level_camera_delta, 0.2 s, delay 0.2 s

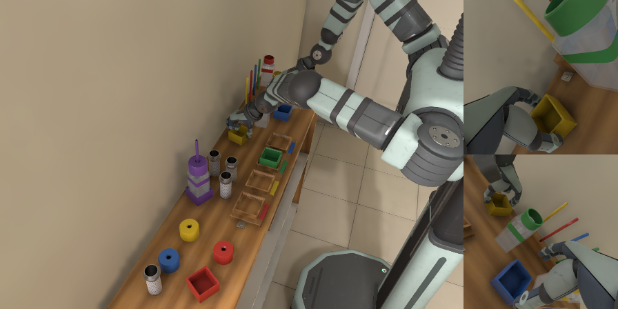R 211 780 1164, 0 100 0, -95 0 30, 74, tips 13 -4 104, 20 82 105, 5 83 105, -8 34 55. L 47 845 1028, -2 100 0, 80 1 -60, 56, tips 13 -5 104, 20 -74 106, 5 -74 105, -8 -34 56. Base. Camera 875, 1 68 73, 100 -2 0

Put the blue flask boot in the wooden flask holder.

R500529500501506500501t500500500i500500500m500501500r500500499 L500500500500500500483t501484499i500505500m500507499r500500497 B500500500
